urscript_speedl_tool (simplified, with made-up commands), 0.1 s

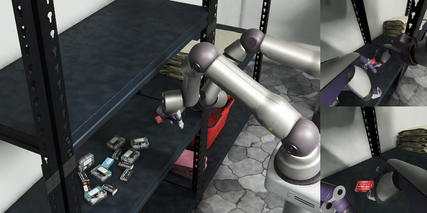R 38 1147 1627, -69 70 -20, -28 0 96, 5, tips 17 30 137, 24 71 138, 6 32 79, -11 28 70. L 70 1100 1519, 36 92 17, 56 -7 -82, 21, tips 16 -21 137, 25 -81 138, 6 -36 99, -11 -30 88. Camera 1811, 0 56 83, 100 0 0

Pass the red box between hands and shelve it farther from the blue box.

right: speedl(in_tool([-0.034, 0.010, -0.008, 0.12, -0.12, 0.29]), a=5)
right: rq_move(255)
right: set_thumb([0.000, 0.000, 0.000])
right: set_index([0.000, 0.000, 0.000])
right: set_middle([0.000, 0.000, 0.000])
right: set_ring([0.000, 0.000, 0.000])
left: speedl(in_tool([-0.039, 0.066, 0.062, -0.56, -0.30, -0.21]), a=5)
left: rq_move(204)
left: set_thumb([0.000, 0.000, 0.000])
left: set_index([0.000, 0.000, 0.000])
left: set_middle([0.000, 0.000, 0.000])
left: set_ring([0.000, 0.000, 0.000])
